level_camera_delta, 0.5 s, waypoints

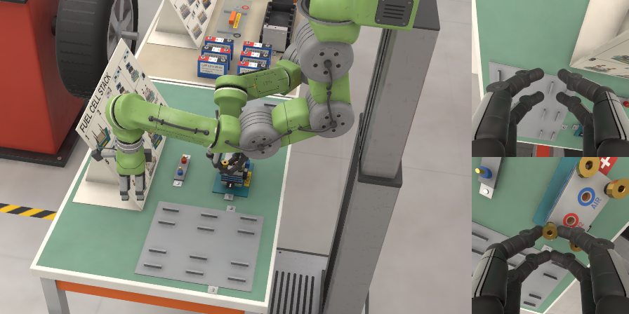R 36 1204 1279, 0 100 0, 94 -1 35, 14, tips 19 -15 147, 18 15 146, -18 5 142, -18 -6 142. L -197 1168 1141, 1 100 0, -5 0 100, 17, tips 18 17 147, 18 -16 147, -18 -16 147, -18 16 147. Base. Camera 1296, 3 67 74, 100 -5 0

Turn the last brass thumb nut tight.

R491498499500557501486t499517493i500480491m500490495r500510495 L501500500500500500501t500500500i500500500m500500500r500500500 B500500500
